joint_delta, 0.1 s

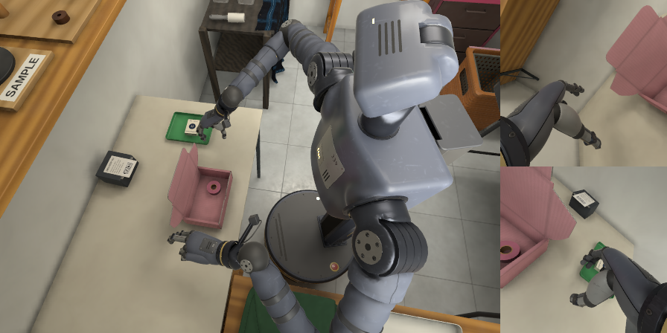R joints 10 71 -36 121 33 -54 63, 440 -319 104, -4 13 -99, 99 -13 -5, 66, tips 15 6 125, 24 87 125, 6 87 125, -10 40 66, -21 39 60. L joints 26 47 -42 135 11 -64 33, 504 140 255, 50 0 -87, -76 47 -44, 96, tips 15 12 123, 24 -105 124, 6 -106 125, -9 -40 67, -21 -39 60. Torso joints 765. Base. Camera 323 280 1031, -1 -43 -90, -99 12 -4

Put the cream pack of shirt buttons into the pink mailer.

R494537516418582607460501t500499500i500500500m500500500r500500499l500500500 L500500500500500499500500t500500500i499500500m500500500r500500500l500500500
